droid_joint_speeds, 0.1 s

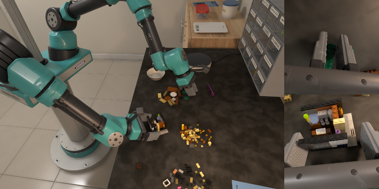R joints 8 62 85 102 34 26, 745 -99 23, 62 66 -42, 73 -69 0, 89. L joints -1 62 87 -89 18 80, 830 176 20, 49 0 -87, 0 -100 0, 18. Camera 975 -510 635, -39 62 -68, 88 48 -7

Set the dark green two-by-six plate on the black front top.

[0.00, 0.00, 0.00, 0.00, 0.00, 0.00, 0.10, 0.00, 0.00, 0.00, 0.00, 0.00, 0.00, 0.86]
